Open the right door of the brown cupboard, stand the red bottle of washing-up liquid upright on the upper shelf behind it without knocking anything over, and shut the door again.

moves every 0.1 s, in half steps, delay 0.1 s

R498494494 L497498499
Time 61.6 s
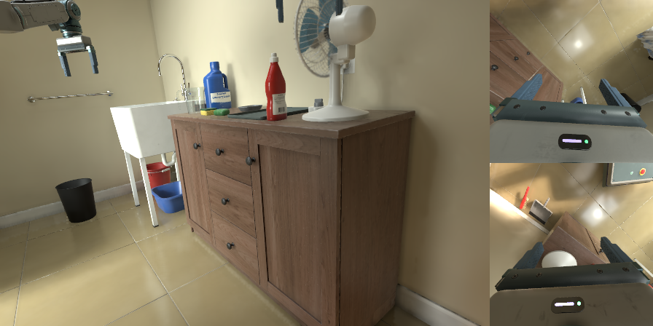C516 R536468412500600500401500515110e539373330 L344476521500600500401500515110e330442434

R498498494e500502500 L497502499
R498508494e500514500 L497512499e501512504
R498524494e500530500 L497528499e501528502
R498542494e501542502 L499544496e501542502
R498558494e501546504 L499560498e502554499
R496568495e501550504 L499570498e502560499
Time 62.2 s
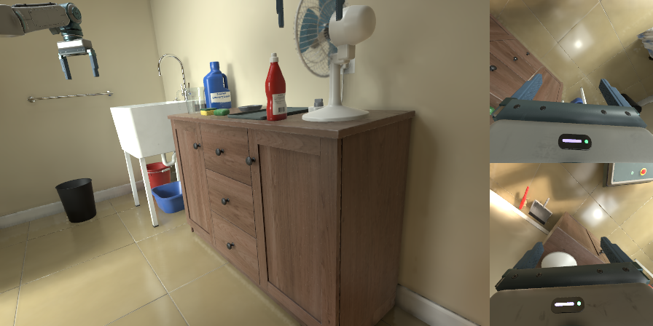C516 R536473412500600500401500515110e539379330 L343481521500600500401500515110e330448434

R496568495e501556504 L497570499e500560500
R497562497e501558502 L497564499e501560502
R497558497e500560500 L497558497e501560502
R497556497e500560500 L497558497e501558502
R499556496e500560500 L497558499e501558502
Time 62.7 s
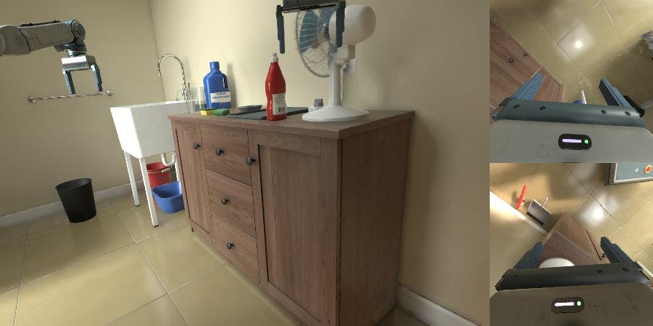C516 R536487412500600501401500515110e539391331 L344495521500600500401500515110e330461433

R499558496e500562500 L497562499e501558502
R499558496e500560500 L497560499e501558502
R497554497e500562500 L497556499e501558502
R497544497e499566496 L497544499e501554504
R497526497e499550496 L499528498e501538504
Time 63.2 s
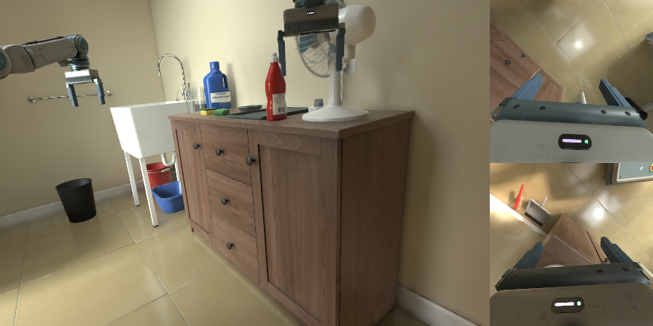C516 R536500412500600500401500515110e539403330 L344508521500600500401500515110e330473434

Re499528496
hold
L497500497
hold
hold
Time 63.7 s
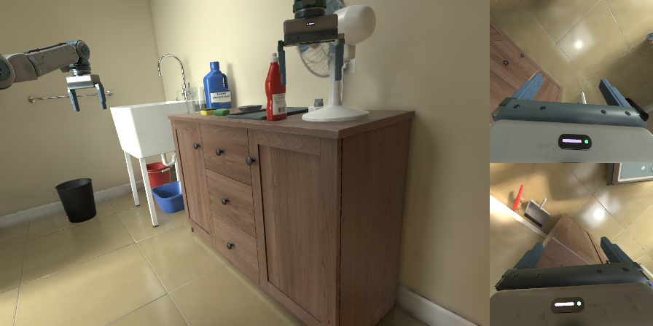C516 R536501412500600500401500515110e539407330 L344510521500600500401500515110e330476434

hold
hold
R496498495502502499500
R492502496504504499500e499518492
R485510500508510499500e497538484
R479518507513514500500e494562475
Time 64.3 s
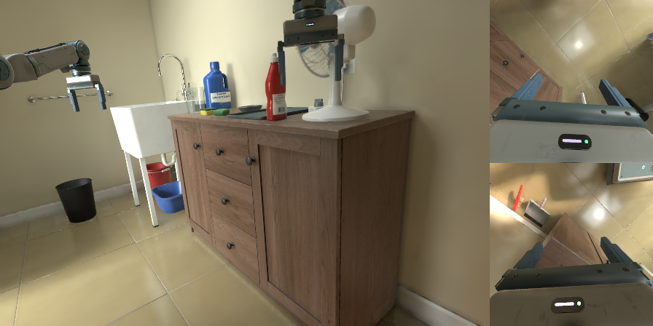C516 R535502412500600501401500517110e539409329 L344510521500600500401500515110e330476434

R471526513517520501500e488586468
R462530525521526502500e482610464
R451530537524530503500
R442530548528534504500
R435524559531536505500
